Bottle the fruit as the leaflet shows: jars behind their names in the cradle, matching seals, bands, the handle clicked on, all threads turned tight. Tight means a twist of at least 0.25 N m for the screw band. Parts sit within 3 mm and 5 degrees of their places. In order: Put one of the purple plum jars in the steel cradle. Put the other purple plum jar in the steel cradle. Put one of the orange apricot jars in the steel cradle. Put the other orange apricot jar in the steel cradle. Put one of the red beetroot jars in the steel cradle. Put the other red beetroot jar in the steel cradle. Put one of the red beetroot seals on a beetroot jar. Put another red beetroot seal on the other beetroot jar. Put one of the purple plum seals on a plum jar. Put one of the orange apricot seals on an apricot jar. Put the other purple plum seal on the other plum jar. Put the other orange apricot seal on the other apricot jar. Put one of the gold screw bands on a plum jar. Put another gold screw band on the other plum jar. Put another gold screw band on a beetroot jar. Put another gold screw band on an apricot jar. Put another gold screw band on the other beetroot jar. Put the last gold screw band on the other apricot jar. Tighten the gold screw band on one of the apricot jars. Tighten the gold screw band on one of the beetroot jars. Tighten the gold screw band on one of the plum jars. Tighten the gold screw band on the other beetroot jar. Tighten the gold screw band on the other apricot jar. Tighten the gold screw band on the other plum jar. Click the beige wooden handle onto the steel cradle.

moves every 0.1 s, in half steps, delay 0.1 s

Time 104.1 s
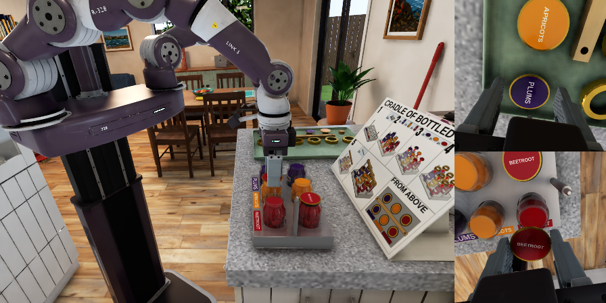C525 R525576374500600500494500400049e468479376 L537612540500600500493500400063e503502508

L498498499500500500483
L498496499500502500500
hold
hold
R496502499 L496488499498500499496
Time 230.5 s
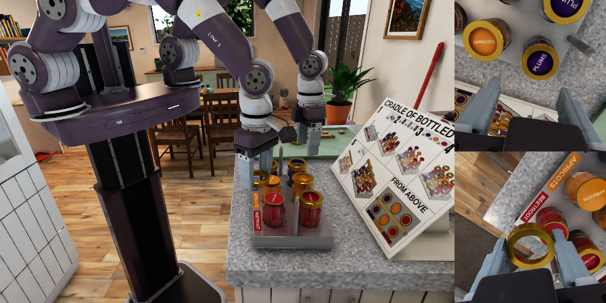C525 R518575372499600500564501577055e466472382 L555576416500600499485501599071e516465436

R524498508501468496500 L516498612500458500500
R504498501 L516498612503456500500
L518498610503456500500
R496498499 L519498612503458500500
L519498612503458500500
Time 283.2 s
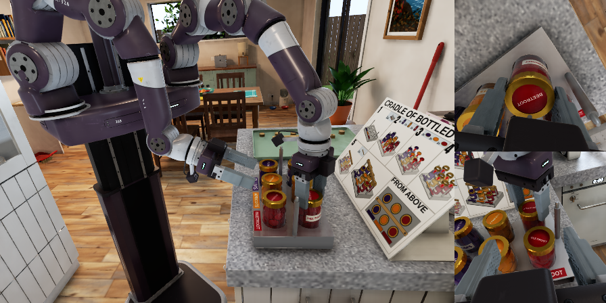C525 R515573377592538487486500401080e447484387 L546592372502600499425501433056e511486410

L496502502
hold
hold
hold
L496500502500502500512
hold
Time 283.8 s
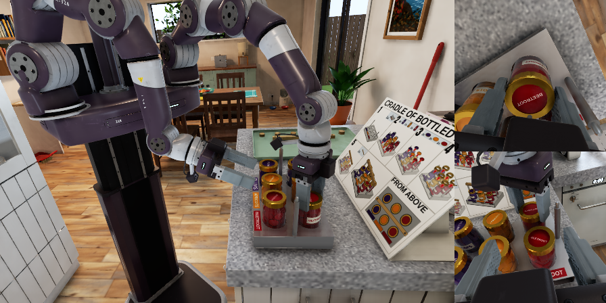C525 R515573377592538487486500401080e447484387 L546593372502600499429500430056e511487410

hold
L497496500
L497486500502500501500
L498472503503496502500
L499458514502482501500
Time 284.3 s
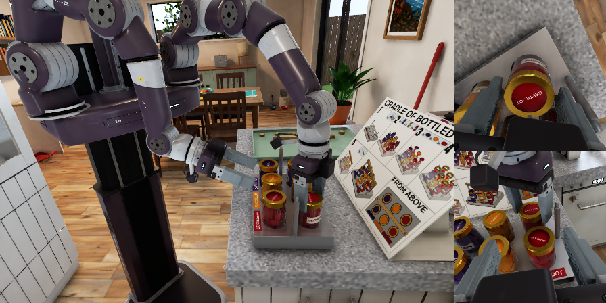C525 R515573377592538487486500401080e447484387 L546592372501600499428500430068e511487410

L499452532500468500500
L501464563500454500500
L503482590499442502500
L505492604499438502500
L504496605502438501500
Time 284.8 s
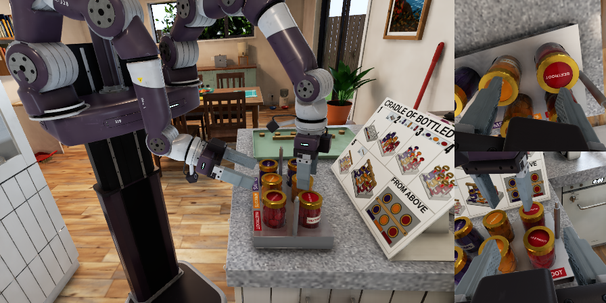C525 R515573377592538487486500401080e447484387 L547583385501600499456499410068e511475418

L504496605502438501500
L505496601502440501500
L502498581502452501500
L501498558500464500500
R497498500 L497498530501482498500
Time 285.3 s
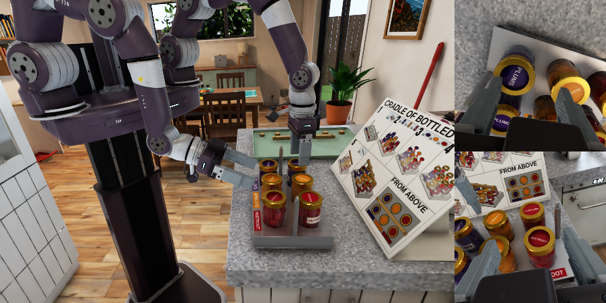C525 R515573377592538487486500401080e447484387 L549583411500600499510499400068e515468432

L497498510503494500500
hold
hold
L498504499
L498512499
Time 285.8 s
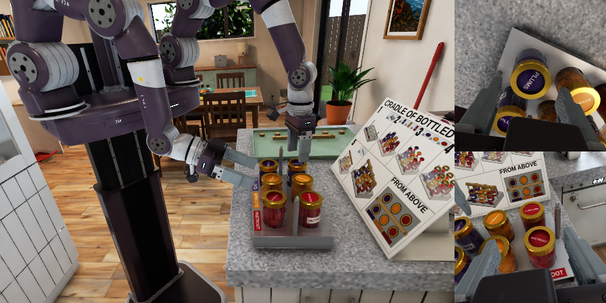C525 R515573377592538487486500401080e447484387 L549583415500600500518500402068e515467434

L500520500
L500526500
L498530499
L498528499
L497520500
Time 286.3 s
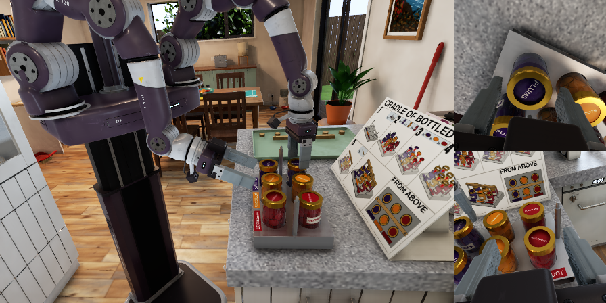C525 R515573377592538487486500401080e447484387 L549589415500600500518500402068e517472433

L497510500498500499477
L496502502500502500500
hold
hold
hold
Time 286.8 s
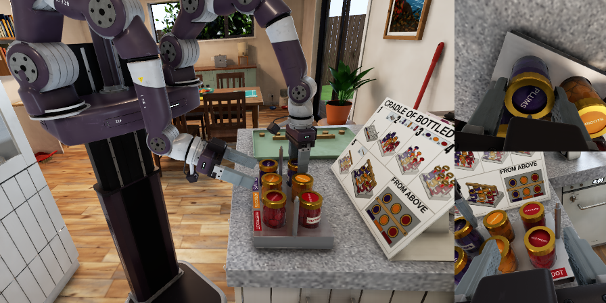C525 R515573377592538487486500401080e447484387 L549592415500600500517500402056e519475432

hold
L498490499500482500500
L498478499500460500500
L497464500498434499500
L494454501498414499500
L496444499500404500500
